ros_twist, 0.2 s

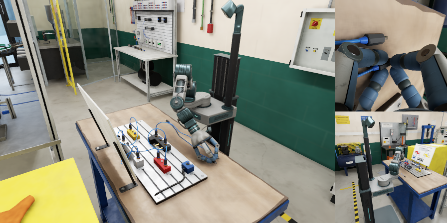R 422 560 24, -17 75 -64, 59 60 54, 11, tips 0 -19 155, 12 0 152, 0 10 152, -19 0 155. Base. Camera 1053 1200 706, -45 -78 -43, -87 50 -1

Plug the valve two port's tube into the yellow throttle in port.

twist: {linear: {x: 0.005, y: -0.002, z: 0.041}, angular: {x: 0.01, y: 0.00, z: 0.01}}
gripper: {position: 0.000}
thumb: {thumb_x: 0.000, thumb_y: 0.000, thumb_z: 0.000}
index: {index_x: 0.000, index_y: 0.000, index_z: 0.000}
middle: {middle_x: 0.000, middle_y: 0.000, middle_z: 0.000}
ring: {ring_x: 0.000, ring_y: 0.000, ring_z: 0.000}
cmd_vel: {linear: {x: 0.000, y: 0.000}, angular: {z: 0.00}}
